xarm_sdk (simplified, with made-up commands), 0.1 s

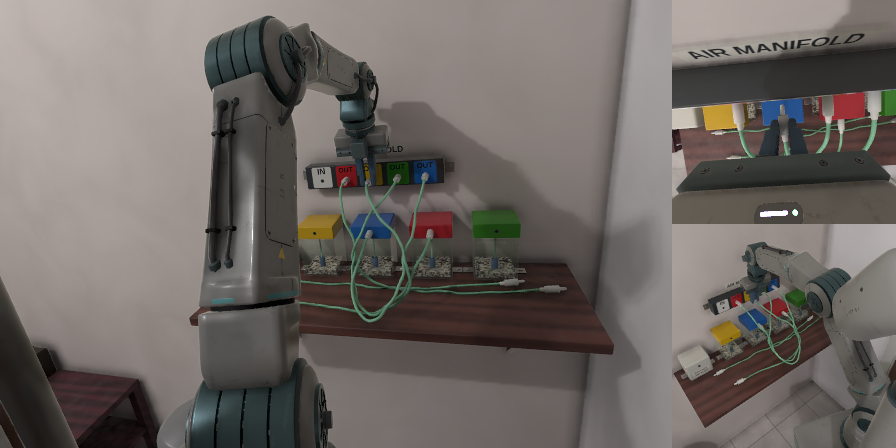R 629 225 247, 26 10 -96, 35 -94 0, 13. Camera -108 -260 459, 73 59 -33, 59 -80 -12
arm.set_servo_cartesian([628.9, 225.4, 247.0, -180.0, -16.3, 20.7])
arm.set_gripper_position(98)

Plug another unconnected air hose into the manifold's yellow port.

arm.set_servo_cartesian([635.4, 228.2, 247.4, -179.9, -16.4, 20.6])
arm.set_gripper_position(0)
